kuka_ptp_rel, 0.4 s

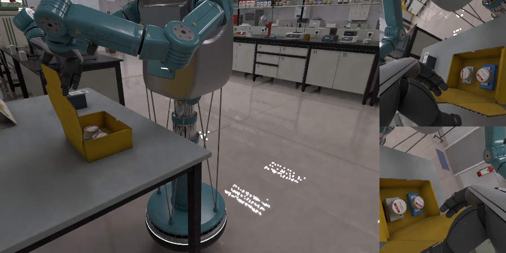R joints 60 28 -40 80 91 -94 -84, 504 -132 1049, 22 16 -96, -48 87 4, 73, tips 15 3 124, 21 90 125, 4 90 126. L joints 68 26 -46 70 95 -95 -93, 526 130 1064, 23 -18 -96, 57 82 -1, 47, tips 15 -16 125, 21 -78 126, 4 -78 125. Torso joints 383. Base. Camera 717 878 1247, -59 -69 -41, -76 65 -1

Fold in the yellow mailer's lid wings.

R: PTP_REL {A1 3.53, A2 -1.36, A3 -0.17, A4 -6.57, A5 0.67, A6 -3.01, A7 -6.29}
R: GRIP(72.8)
L: PTP_REL {A1 0.06, A2 -0.10, A3 -0.03, A4 -0.24, A5 -0.04, A6 -0.01, A7 -0.12}
L: GRIP(46.8)
